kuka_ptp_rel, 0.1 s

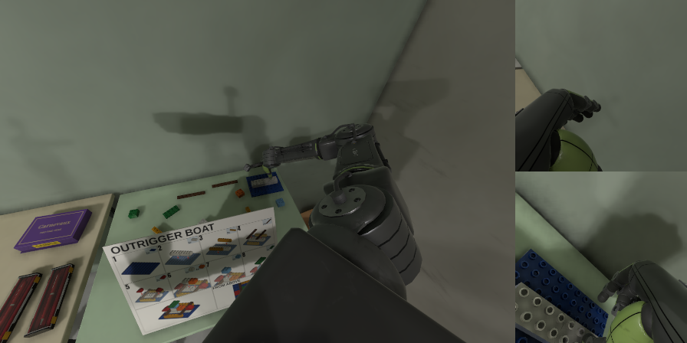R joints 45 73 -79 84 32 -49 75, 429 -570 42, -13 -17 -98, 81 -59 -1, 27, tips 15 18 124, 15 75 125, 6 43 74, -10 41 64, -21 39 59. L joints 60 27 -10 108 47 -86 86, 576 162 556, 40 -84 -37, -89 -45 4, 96, tips 15 12 123, 21 -106 124, 4 -106 125, -13 -107 122, -28 -104 102. Torso joints 459. Base. Head -50 46. Camera 76 -64 689, 45 -53 -72, -76 -65 0

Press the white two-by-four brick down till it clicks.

R: PTP_REL {A1 -0.34, A2 -0.40, A3 -0.06, A4 -0.58, A5 -0.27, A6 0.39, A7 0.27}
R: GRIP(26.2)
R: SET_ring({ring_x 0.0, ring_y -0.1, ring_z 1.0})
R: SET_little({little_x 0.0, little_y 0.3, little_z 1.3})
L: PTP_REL {A1 0.07, A2 -0.09, A3 -0.13, A4 -0.10, A5 -0.11, A6 0.03, A7 0.01}
